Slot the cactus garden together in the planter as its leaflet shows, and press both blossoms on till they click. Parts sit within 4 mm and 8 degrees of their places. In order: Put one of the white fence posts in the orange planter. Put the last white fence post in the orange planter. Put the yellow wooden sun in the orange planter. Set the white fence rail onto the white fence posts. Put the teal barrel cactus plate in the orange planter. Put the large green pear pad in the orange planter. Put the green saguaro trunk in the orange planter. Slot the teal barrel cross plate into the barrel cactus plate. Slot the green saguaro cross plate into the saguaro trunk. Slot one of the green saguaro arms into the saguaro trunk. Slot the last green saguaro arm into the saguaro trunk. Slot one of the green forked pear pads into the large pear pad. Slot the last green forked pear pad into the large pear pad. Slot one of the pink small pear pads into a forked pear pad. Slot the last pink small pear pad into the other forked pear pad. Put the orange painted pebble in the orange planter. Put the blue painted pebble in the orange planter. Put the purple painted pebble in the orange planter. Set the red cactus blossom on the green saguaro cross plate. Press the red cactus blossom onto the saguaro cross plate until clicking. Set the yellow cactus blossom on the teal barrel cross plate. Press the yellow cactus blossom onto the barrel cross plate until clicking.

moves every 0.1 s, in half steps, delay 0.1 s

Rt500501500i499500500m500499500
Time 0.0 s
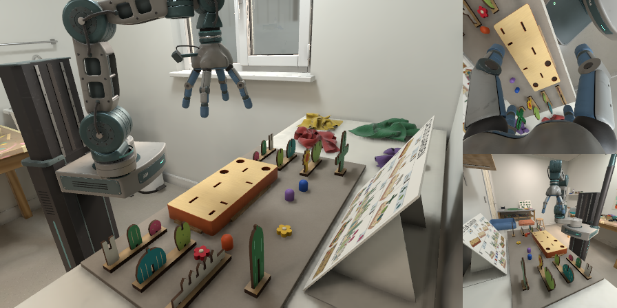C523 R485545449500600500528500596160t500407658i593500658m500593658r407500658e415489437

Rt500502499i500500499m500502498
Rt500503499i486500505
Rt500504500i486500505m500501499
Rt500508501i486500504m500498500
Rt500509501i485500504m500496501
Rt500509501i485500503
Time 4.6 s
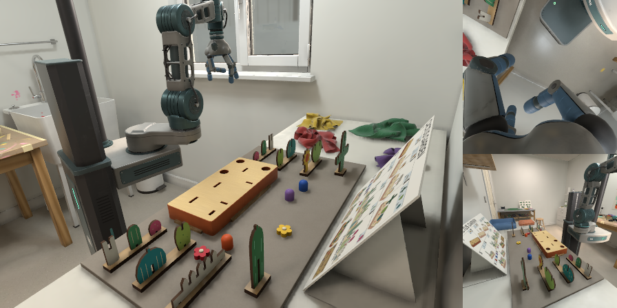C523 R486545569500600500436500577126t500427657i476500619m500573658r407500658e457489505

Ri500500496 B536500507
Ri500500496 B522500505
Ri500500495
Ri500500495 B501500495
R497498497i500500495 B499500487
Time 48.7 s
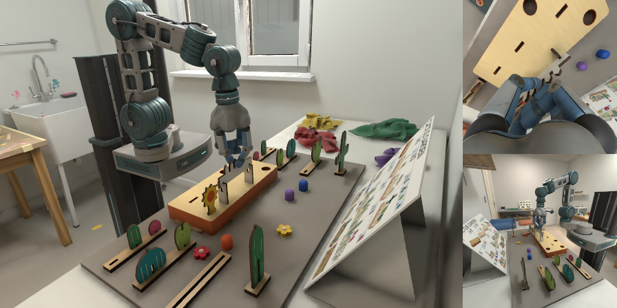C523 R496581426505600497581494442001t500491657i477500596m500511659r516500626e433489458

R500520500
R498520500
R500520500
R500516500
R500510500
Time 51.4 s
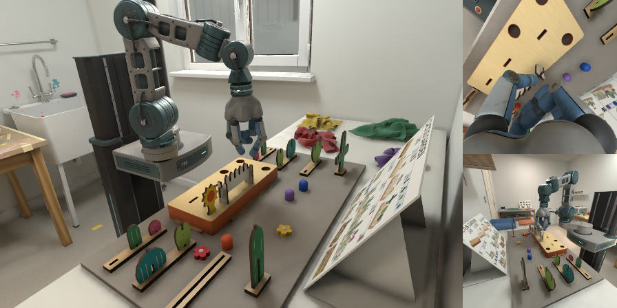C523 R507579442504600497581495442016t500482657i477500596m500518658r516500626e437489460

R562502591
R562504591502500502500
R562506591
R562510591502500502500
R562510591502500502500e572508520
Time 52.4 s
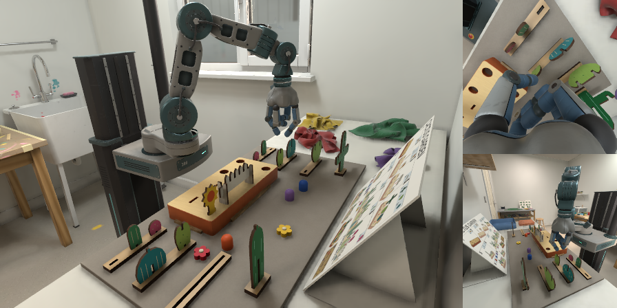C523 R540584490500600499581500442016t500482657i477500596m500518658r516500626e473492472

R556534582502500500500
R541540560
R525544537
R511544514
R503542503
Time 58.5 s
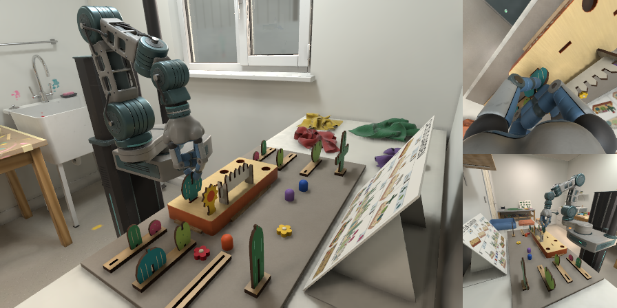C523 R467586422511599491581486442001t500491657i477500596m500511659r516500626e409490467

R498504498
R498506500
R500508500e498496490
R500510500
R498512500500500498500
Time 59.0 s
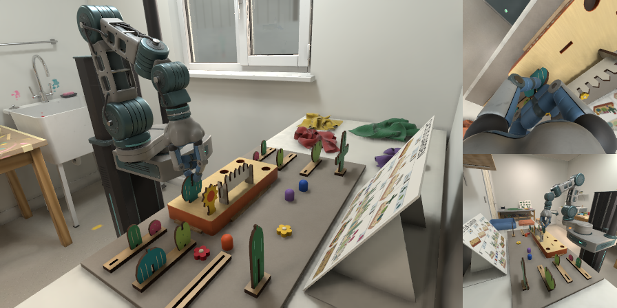C523 R467588422511599491581486442001t500491657i477500596m500511659r516500626e409490466

R500512502
R500510502
R500506500
hold
hold
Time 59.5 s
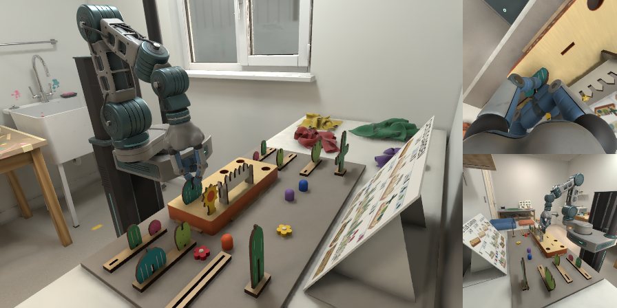C523 R467590422511599491581486442001t500491657i477500596m500511659r516500626e410489465

hold
R500500500t500492499m500506500
hold
Rt500492499
Rt500494500m500505500
Rt500498501m500502499
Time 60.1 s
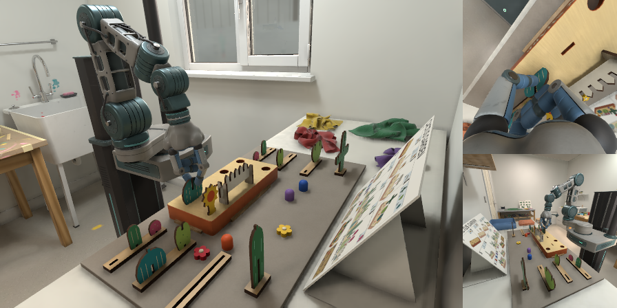C523 R467590422512599491581486442015t500483655i477500596m500516658r516500626e410489465

Rt500500502
hold
hold
hold
hold
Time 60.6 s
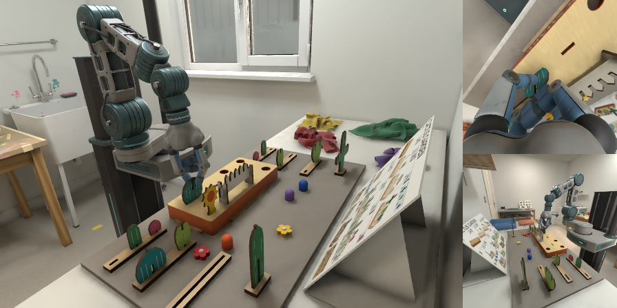C523 R467590422512599491581486442017t500482657i477500596m500518657r516500626e410489465

hold
hold
hold
hold
hold
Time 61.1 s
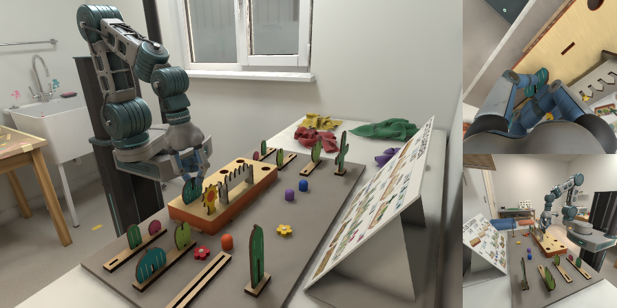C523 R467590422512599491581486443017t500482657i477500596m500518657r516500626e410489465

R502482502e487498499
R510464506e480498503
R527452520
R553452535500500502500
R574460547
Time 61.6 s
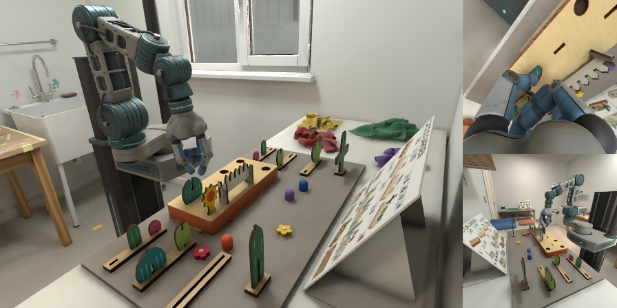C523 R471582425512599491580485442017t500482657i477500596m500518657r516500626e407489466

R582468553503500503500
R587476556503500503500
R589482556503500503500
R589488558
R589490558502500502500
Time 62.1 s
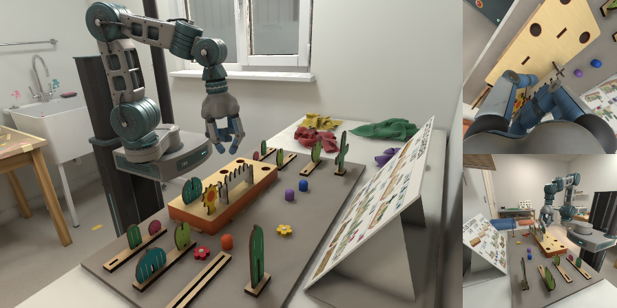C523 R493575439508599493581489442017t500482657i477500596m500518657r516500626e419489460

R589494558503500503500
R589496558503500503500
R589498558502500502500
R589500558502500502500
R589504558502498502500
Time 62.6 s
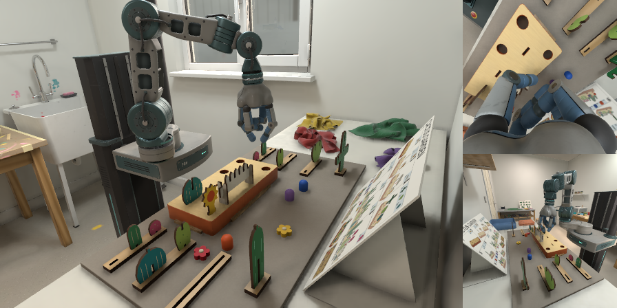C523 R517574455505600495581493442017t500482657i477500596m500518657r516500626e441489459

R589506558502498502500
R589508556504500501500
R589510556504500501500
R587514556502500502500
R587516558502500502500
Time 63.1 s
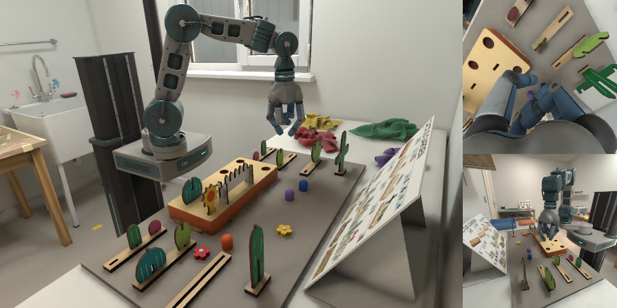C523 R540576470502600498581497442017t500482657i477500596m500518657r516500626e466493464

R587520558502500502500
R586526554502500502500e591540530
R584534553502500502500e587546529
R577544548
R558554538
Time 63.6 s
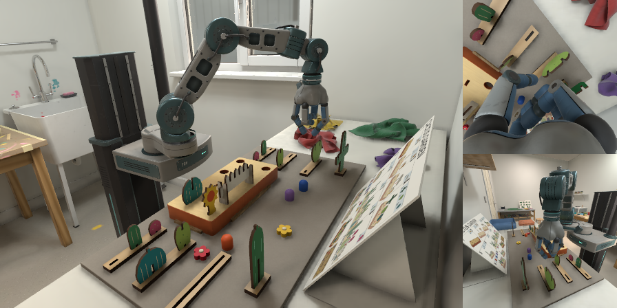C523 R563583484499600500581500442017t500482657i477500596m500518657r516500626e491502473

R536558525
R517550511
R504540501
R500524500
hold
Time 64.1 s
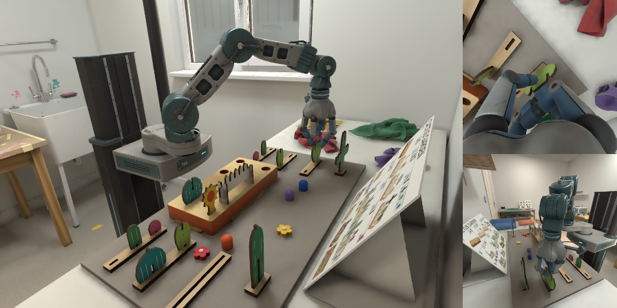C523 R570596489500600500581500442017t500482657i477500596m500518657r516500626e502509477

hold
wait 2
Rt500509500m500494500
hold
hold
Rm500495500
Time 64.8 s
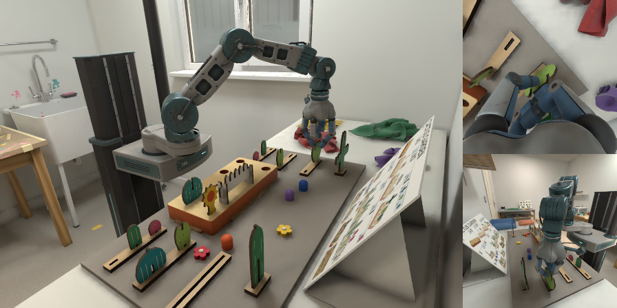C523 R570596489500600500581500442007t500488658i477500596m500514658r516500626e502510477

Rm500495500
Rt500502499m500494499
R500500500500500502500m500494499
Rt500504498m500492497
Rt500505497m500491496
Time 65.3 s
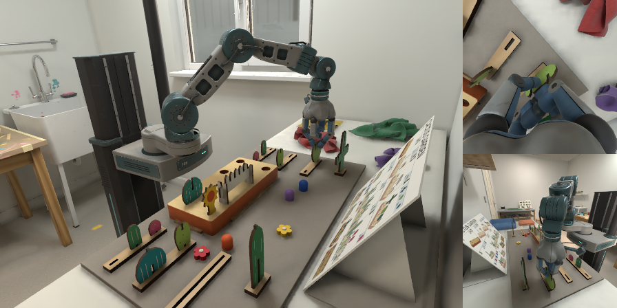C523 R570596489500600500581500442002t500489658i477500596m500511659r516500626e502510477

Rt500506497
hold
hold
R500486500
R498470498
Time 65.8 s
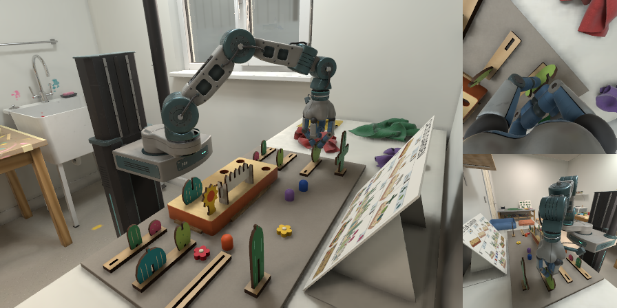C523 R570596489499600500581501442002t500489658i477500596m500510659r516500626e502510477

R486462491
R469462482
R445464467
R427468457
R413476450
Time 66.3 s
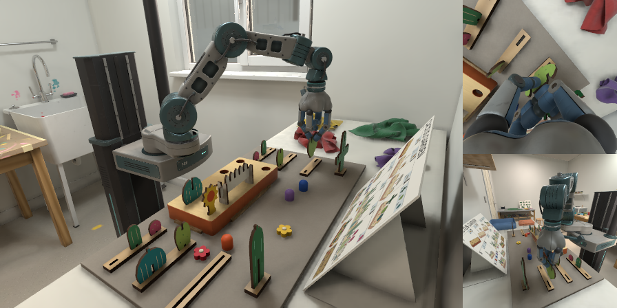C523 R564588486500600500581500442001t500489658i477500596m500510659r516500626e495504474

R410480449
R410484449
R410488449
R410490447
R410490447
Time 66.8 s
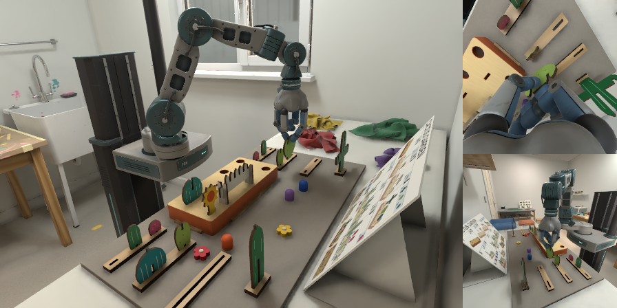C523 R540583472500600500581500442001t500489658i477500596m500510659r516500626e472495465

R410492447
R410494449
R410496449
R410496449
R410496447
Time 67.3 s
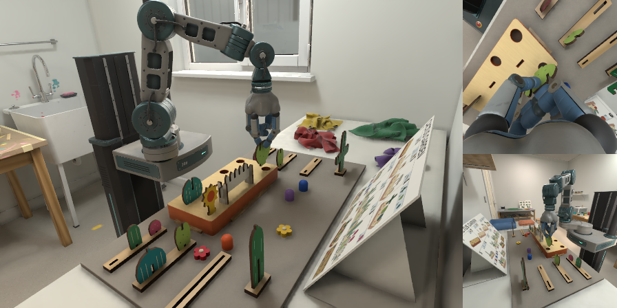C523 R516581458500600500581500442001t500489658i477500596m500510659r516500626e449490460

R410498447
R410502449
R413504450
R419506453
R431508458
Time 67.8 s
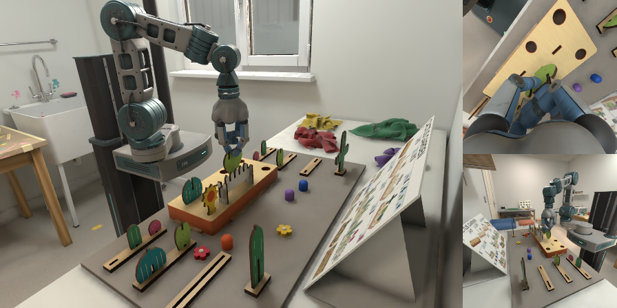C523 R492581444500600500581500442001t500490658i477500596m500510659r516500626e427489459

R455514473
R476518487
R493514495
hold
hold
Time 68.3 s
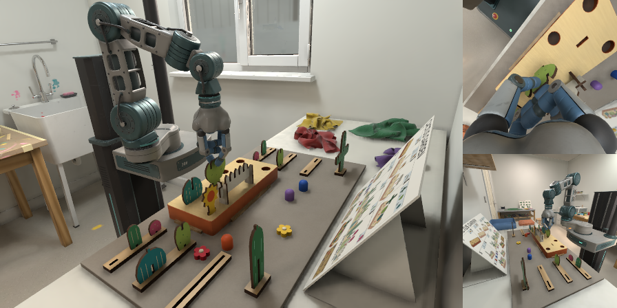C523 R481584438500600500581500442001t500490658i477500596m500510659r516500626e420489461

hold
hold
R504502499
R506504499
R506506499
R502508500
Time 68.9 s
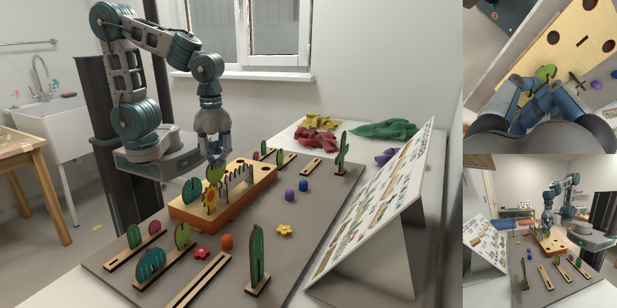C523 R482585438499600500581501442001t500490658i477500596m500510659r516500626e421489460

R498510502499500496500
R495510503497500495500
R493510504494500493500
R495510503494500493500
R497508503
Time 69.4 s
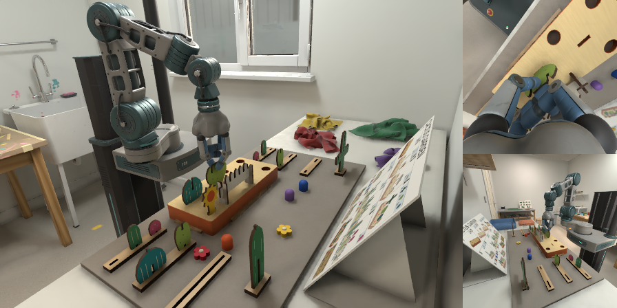C523 R482588438503600497581496442001t500490658i477500596m500510659r516500626e419489461

hold
hold
Rt500492499m500506500
hold
Rt500492499
Rt500493500m500506500
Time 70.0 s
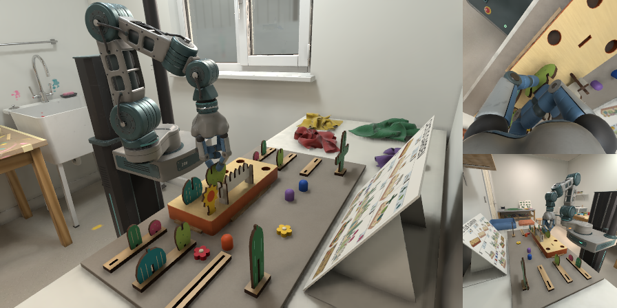C523 R481588439504600496581494442012t500483657i477500596m500514659r516500626e418489461

Rt500498501
Rt500501501m500502499
hold
hold
Rt500501500
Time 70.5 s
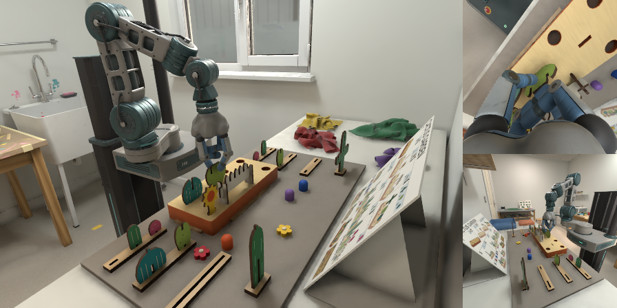C523 R481588439504600496581494442017t500481658i477500596m500518658r516500626e418489461

hold
hold
hold
R504480501
R511460504
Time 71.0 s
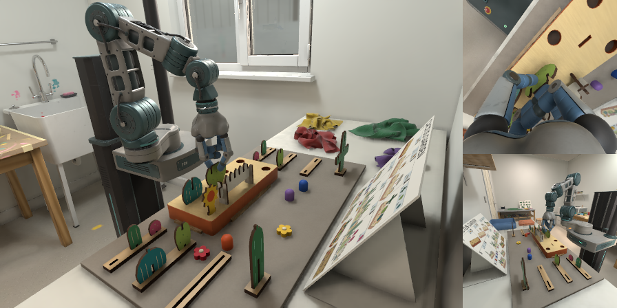C523 R481588439504600497581495442017t500482658i477500596m500518658r516500626e418489461

R537448510
R565446516
R587454521502500502500
R596464525
R602472526500500502500
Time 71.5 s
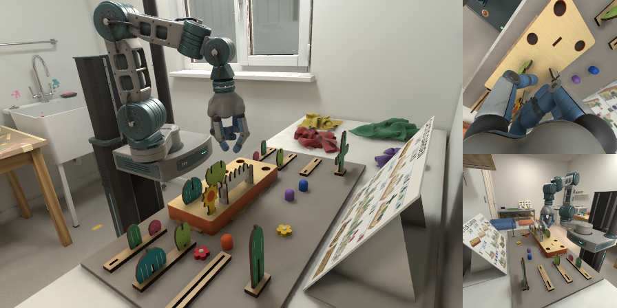C523 R499574443504600498581495442017t500482658i477500596m500518658r516500626e428489459

R605476527500500502500e594506489
R605482527
R602486526500500500500
R607488527500500500500
R607492529502500502500
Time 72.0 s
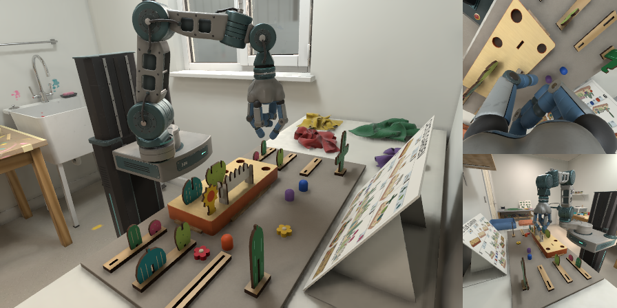C523 R524570449502600498581497442017t500482658i477500596m500518658r516500626e449491458

R605494527
R607496527
R607498527500500500500
R605502527
R605506527500500500500
